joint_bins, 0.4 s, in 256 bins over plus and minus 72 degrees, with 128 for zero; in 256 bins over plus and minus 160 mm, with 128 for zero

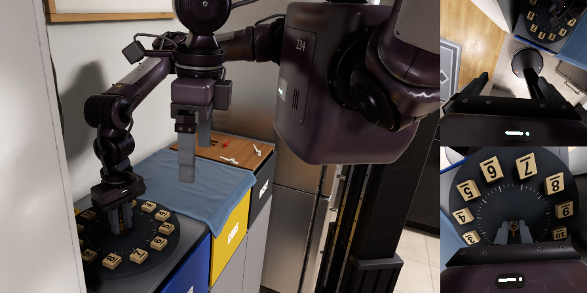R joints 81 19 -103 82 -73 -6 20, 486 -63 50, 0 0 -100, 73 68 0, 23. L joints 148 46 -116 136 -74 40 160, 328 160 341, 0 0 -100, -28 -96 0, 110. Torso joints 870. Base. Camera 365 605 553, -14 -90 -40, -99 14 5

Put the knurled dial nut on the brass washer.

126 128 130 128 127 126 209 33 128 128 128 128 128 128 128 255 129 128 128 128
